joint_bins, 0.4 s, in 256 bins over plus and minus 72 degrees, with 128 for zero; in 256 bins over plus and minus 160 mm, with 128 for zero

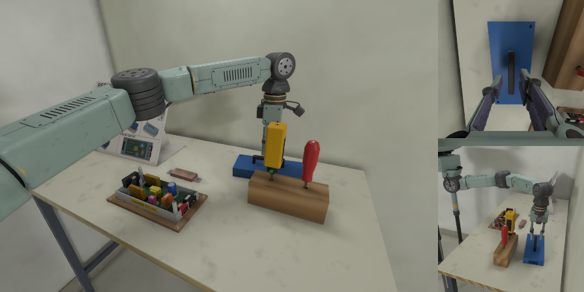R joints -9 101 91 54 80 96 36, 855 -213 899, 0 0 -100, -99 -15 0, 33. Torso joints 619. Base. Camera 274 -333 1182, 80 42 -43, 46 -89 -3

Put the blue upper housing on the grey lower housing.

128 128 128 129 128 127 128 69 128 128 128 128
